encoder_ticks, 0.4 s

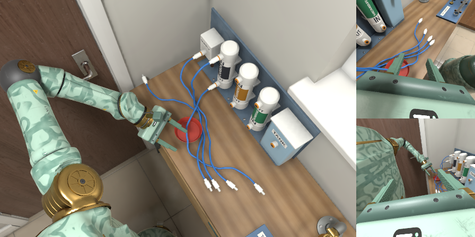R joints 28 44 -15 133 -75 75 -70, 310 -88 366, -21 98 -7, 98 21 3, 110. L joints 55 101 -93 122 -21 17 -126, 347 356 120, 52 -58 -63, -82 -53 -20, 58. Torso joints 330. Base. Camera 248 21 1103, 12 37 -92, 90 -43 -6
2361,2553,1880,3556,1195,2905,1253,110,2673,3195,986,3439,1813,2239,617,58,330,0,0,2048

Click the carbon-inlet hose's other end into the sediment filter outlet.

2362,2553,1880,3556,1195,2905,1252,110,2580,3028,1134,3356,1482,2396,839,58,330,0,0,2048
